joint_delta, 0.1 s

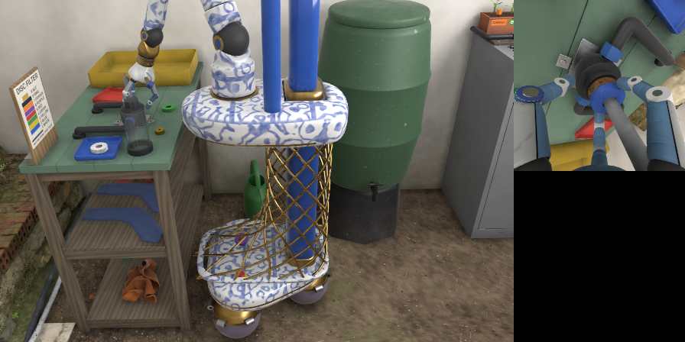R joints 46 27 23 139 9 -5 -34, 428 -126 885, 39 -1 -92, 92 -2 39, 64, tips 0 -47 147, 32 18 147, -32 18 147. Torso joints 569. Base. Camera -33 1415 1528, 2 -85 -53, -100 0 -3

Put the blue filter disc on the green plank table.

R409455418466517607517485t500500500i489497497m512498497
